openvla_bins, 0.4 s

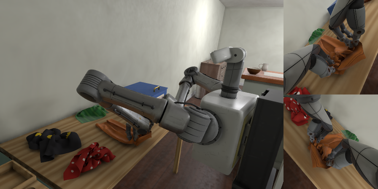R 36 223 1197, -7 95 31, -96 -15 23, 0, tips 17 44 135, 26 56 136, 9 59 136, -11 51 132. L -48 260 1127, -7 95 31, 53 30 -79, 0, tips 17 -40 134, 26 -55 136, 3 -53 134, -11 -51 131. Base. Camera 1426, 7 -95 -31

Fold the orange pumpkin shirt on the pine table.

116 95 131 128 128 128 0 128 128 128 128 128 128 128 128 128 128 128 128 116 99 130 128 132 129 0 128 128 128 128 128 128 128 128 128 128 128 128 128 128 128
